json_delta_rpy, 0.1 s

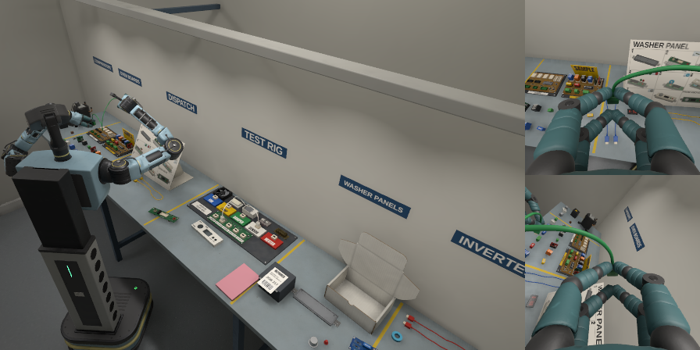R 549 -102 473, 84 45 -31, 52 -48 70, 0, tips 19 -8 131, 19 8 132, -19 5 131, -19 -4 131. L 548 121 336, 67 -45 -58, -56 -83 0, 1, tips 19 9 131, 19 -8 130, -19 -5 132, -19 5 132. Base. Camera -1167 -881 1219, 82 0 -57, 3 -100 5

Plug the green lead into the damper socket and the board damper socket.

{"right": {"position": {"x": 2.6, "y": -5.3, "z": -5.5}, "rotation": {"roll": 3.4, "pitch": 3.5, "yaw": -2.8}}, "left": {"position": {"x": 2.5, "y": 3.4, "z": 8.5}, "rotation": {"roll": 0.0, "pitch": -0.2, "yaw": 3.3}, "grip": 0.00}}
